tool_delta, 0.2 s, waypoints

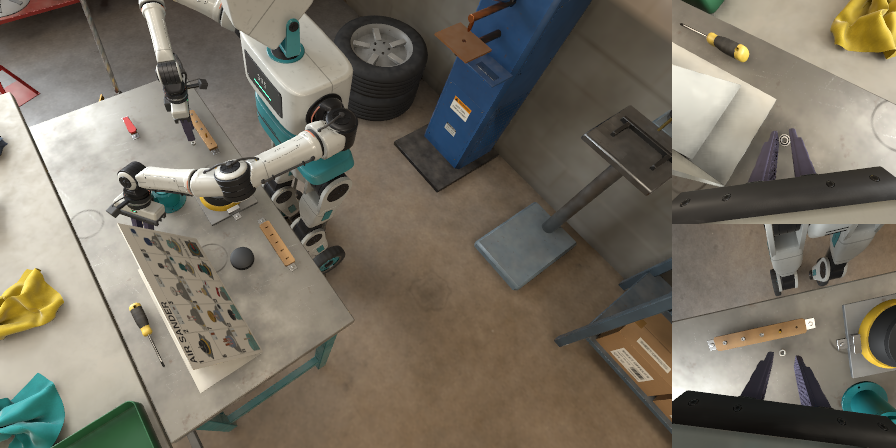R -411 1135 934, 0 100 0, 24 0 -97, 38. L -485 1173 525, -11 94 -33, -95 0 30, 20. Base. Camera 1203, 7 88 46, 100 -8 0

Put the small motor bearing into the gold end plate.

R501500501500500500500 L442455404489500531480 B500500499
